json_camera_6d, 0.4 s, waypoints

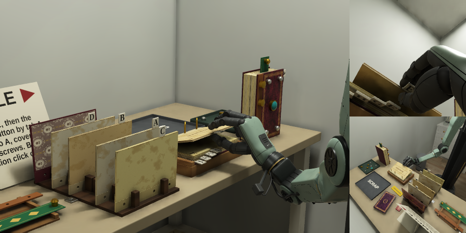R 112 40 1567, -77 -9 63, -5 -98 -20, 10, tips 20 41 148, 30 71 150, 9 71 150, -14 52 68. Base. Camera 535, 1 -97 -26
{"arm": {"position": [0.112, 0.040, 1.567], "rotation": [-0.631, 0.186, -0.753, -0.052, -0.979, -0.199], "gripper": 0.010, "thumb": [0.020, 0.041, 0.148], "index": [0.030, 0.071, 0.150], "middle": [0.009, 0.071, 0.150], "ring": [-0.014, 0.052, 0.068]}, "base": [0.000, 0.000, 0.000]}

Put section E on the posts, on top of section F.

{"arm": {"position": [0.117, 0.052, 1.566], "rotation": [-0.630, 0.191, -0.752, -0.180, -0.979, -0.098], "gripper": 0.010, "thumb": [0.020, 0.042, 0.148], "index": [0.030, 0.071, 0.151], "middle": [0.009, 0.071, 0.150], "ring": [-0.014, 0.052, 0.068]}, "base": [0.000, 0.000, 0.000]}
